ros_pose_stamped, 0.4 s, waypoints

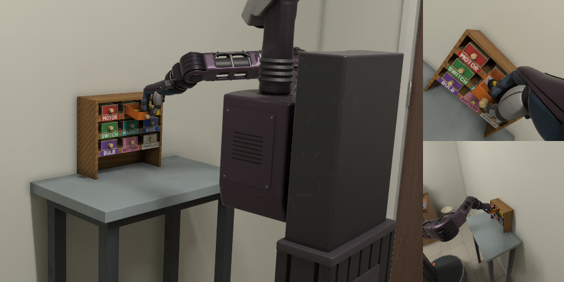R 570 -199 1027, 29 -1 -96, 96 -3 29, 0, tips 12 34 104, 19 45 105, 5 43 105, -8 35 47, -18 35 43. Base. Camera -572 975 1297, 61 -77 -20, -78 -63 5
pose: {position: {x: 0.5705, y: -0.1988, z: 1.0274}, orientation: {x: 0.710, y: 0.689, z: 0.101, w: 0.106}}
gripper: {position: 0.0000}
thumb: {thumb_x: 0.0124, thumb_y: 0.0341, thumb_z: 0.1040}
index: {index_x: 0.0190, index_y: 0.0445, index_z: 0.1050}
middle: {middle_x: 0.0050, middle_y: 0.0426, middle_z: 0.1047}
ring: {ring_x: -0.0080, ring_y: 0.0354, ring_z: 0.0469}
little: {little_x: -0.0182, little_y: 0.0347, little_z: 0.0426}
base: {forward: 0.0000, left: 0.0000, turn_left: 0.000}

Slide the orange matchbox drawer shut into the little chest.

pose: {position: {x: 0.5778, y: -0.2040, z: 1.0348}, orientation: {x: 0.698, y: 0.709, z: 0.075, w: 0.072}}
thumb: {thumb_x: 0.0134, thumb_y: 0.0471, thumb_z: 0.0990}
index: {index_x: 0.0175, index_y: 0.0362, index_z: 0.1013}
middle: {middle_x: 0.0046, middle_y: 0.0375, middle_z: 0.1022}
ring: {ring_x: -0.0090, ring_y: 0.0364, ring_z: 0.0469}
little: {little_x: -0.0179, little_y: 0.0347, little_z: 0.0425}
base: {forward: 0.0000, left: 0.0002, turn_left: 0.000}
